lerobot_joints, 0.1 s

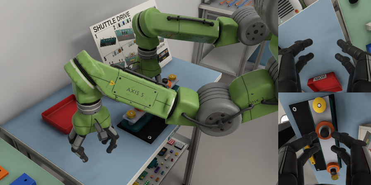R joints -41 -6 82 23 43 -123 94, 429 107 982, 0 1 -100, 98 -18 0, 29, tips 19 -23 146, 18 22 147, -18 23 147, -18 -22 146. L joints 29 -21 65 67 58 -144 -90, 414 379 965, 0 -1 -100, 48 88 -1, 52, tips 19 34 147, 18 -34 147, -18 -34 147, -18 34 147. Torso joints 808. Base. Camera 37 727 1530, 45 -67 -59, -82 -57 2
{"right_j1.pos": -40.9, "right_j2.pos": -6.3, "right_j3.pos": 82.3, "right_j4.pos": 23.2, "right_j5.pos": 42.9, "right_j6.pos": -122.7, "right_j7.pos": 93.8, "right_grip.pos": 23, "right_thumb_x.pos": 18.6, "right_thumb_y.pos": -22.9, "right_thumb_z.pos": 146.3, "right_index_x.pos": 18.4, "right_index_y.pos": 22.4, "right_index_z.pos": 146.9, "right_middle_x.pos": -18.4, "right_middle_y.pos": 22.5, "right_middle_z.pos": 146.7, "right_ring_x.pos": -18.4, "right_ring_y.pos": -22.4, "right_ring_z.pos": 146.4, "left_j1.pos": 28.8, "left_j2.pos": -21.4, "left_j3.pos": 65.2, "left_j4.pos": 67.2, "left_j5.pos": 57.5, "left_j6.pos": -144.2, "left_j7.pos": -90.0, "left_grip.pos": 41, "left_thumb_x.pos": 19.0, "left_thumb_y.pos": 34.0, "left_thumb_z.pos": 146.5, "left_index_x.pos": 18.4, "left_index_y.pos": -34.0, "left_index_z.pos": 146.6, "left_middle_x.pos": -18.4, "left_middle_y.pos": -33.7, "left_middle_z.pos": 146.7, "left_ring_x.pos": -18.4, "left_ring_y.pos": 33.8, "left_ring_z.pos": 146.6, "t1.pos": 808.2, "forward.pos": 0.0, "left.pos": 0.0, "turn_left.pos": 0.0}

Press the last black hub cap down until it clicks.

{"right_j1.pos": -40.8, "right_j2.pos": -6.4, "right_j3.pos": 81.6, "right_j4.pos": 23.5, "right_j5.pos": 42.3, "right_j6.pos": -121.9, "right_j7.pos": 93.1, "right_grip.pos": 24, "right_thumb_x.pos": 18.3, "right_thumb_y.pos": -22.6, "right_thumb_z.pos": 146.0, "right_index_x.pos": 18.4, "right_index_y.pos": 23.3, "right_index_z.pos": 146.9, "right_middle_x.pos": -18.4, "right_middle_y.pos": 22.7, "right_middle_z.pos": 146.6, "right_ring_x.pos": -18.4, "right_ring_y.pos": -22.6, "right_ring_z.pos": 146.4, "left_j1.pos": 28.8, "left_j2.pos": -21.5, "left_j3.pos": 65.2, "left_j4.pos": 67.3, "left_j5.pos": 57.5, "left_j6.pos": -144.2, "left_j7.pos": -90.0, "left_grip.pos": 42, "left_thumb_x.pos": 19.0, "left_thumb_y.pos": 34.2, "left_thumb_z.pos": 146.6, "left_index_x.pos": 18.4, "left_index_y.pos": -34.3, "left_index_z.pos": 146.6, "left_middle_x.pos": -18.4, "left_middle_y.pos": -34.0, "left_middle_z.pos": 146.7, "left_ring_x.pos": -18.4, "left_ring_y.pos": 33.6, "left_ring_z.pos": 146.7, "t1.pos": 808.2, "forward.pos": 0.2, "left.pos": 0.1, "turn_left.pos": 0.0}
